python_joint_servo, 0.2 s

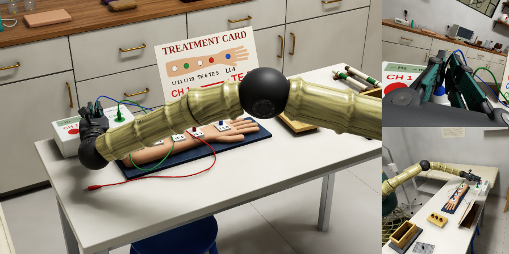R joints 109 -2 -12 51 -89 -70 -58, 1057 -494 120, 25 -97 0, -97 -25 0, 10. Torso joints 447. Camera 611 880 885, 10 -86 -51, -99 -10 -3
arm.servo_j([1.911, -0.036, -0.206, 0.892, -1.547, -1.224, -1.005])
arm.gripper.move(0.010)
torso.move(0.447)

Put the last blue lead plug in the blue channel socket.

arm.servo_j([1.905, -0.037, -0.208, 0.891, -1.546, -1.223, -1.000])
arm.gripper.move(0.000)
